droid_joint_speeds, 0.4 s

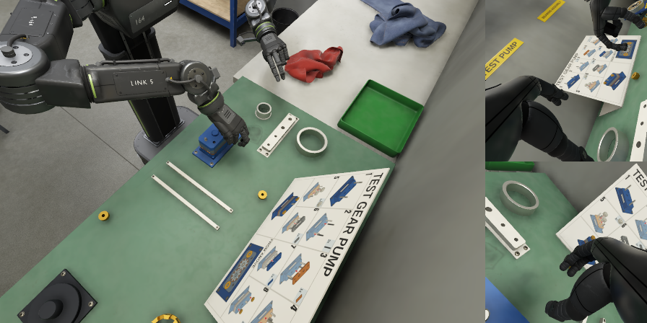R joints 101 49 -110 111 58 -57 65, 552 -166 124, -1 -2 -100, 99 15 -1, 43, tips 13 12 105, 20 67 105, 5 67 105, -8 34 55, -18 33 50. L joints 101 48 -124 125 -19 -42 94, 540 71 165, 67 -20 -72, -47 64 -61, 80, tips 13 7 104, 20 -85 106, 5 -86 105, -9 -34 55, -19 -34 49. Torso joints 728. Base. Camera 779 -466 690, -25 40 -88, 80 59 4

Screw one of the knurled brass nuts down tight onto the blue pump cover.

[-0.31, -0.32, 0.08, -1.21, 0.97, 0.61, -1.66, 0.59, 0.000, -0.010, 0.002, 0.002, 0.001, 0.000, 0.000, 0.000, 0.001, 0.000, 0.000, 0.006, -0.001, 0.002, 0.002, 0.01, 0.00, 0.00, 0.01, 0.01, 0.00, 0.00, 0.01, 0.000, 0.000, 0.000, 0.000, 0.000, 0.000, 0.000, 0.000, 0.000, 0.000, 0.000, 0.000, 0.000, 0.000, 0.000, -0.002, 0.000, 0.000, 0.000]
